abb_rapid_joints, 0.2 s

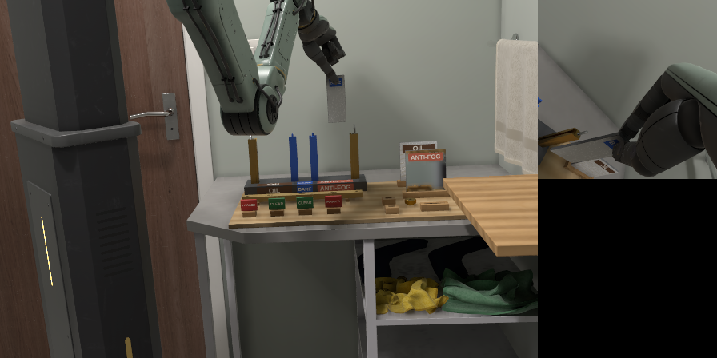R joints -34 29 109 -11 -88 -24, 649 319 325, 39 -22 -89, 70 70 13, 0, tips 19 43 148, 23 61 150, 8 54 76, -13 52 67. Torso joints 721. Base. Camera -390 -937 444, 53 82 -23, 83 -56 -7
MoveAbsJ [-33.6,28.5,109.0,-11.5,-87.9,-23.6], vmax, fine, tool0;
g_MoveTo 0.0;
Set_thumb [19.3,43.5,148.3];
Set_index [22.6,60.7,149.9];
Set_middle [7.8,54.3,75.9];
Set_ring [-13.4,51.7,67.5];
Set_torso [721.4];
Set_base [0.0,0.0,0.0];

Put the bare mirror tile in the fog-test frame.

MoveAbsJ [-39.1,30.4,105.8,-15.3,-86.9,-19.1], vmax, fine, tool0;
g_MoveTo 0.6;
Set_thumb [21.3,57.2,143.5];
Set_index [24.7,47.0,144.7];
Set_middle [7.8,53.4,76.4];
Set_ring [-13.3,51.8,67.5];
Set_base [-0.2,0.0,0.0];
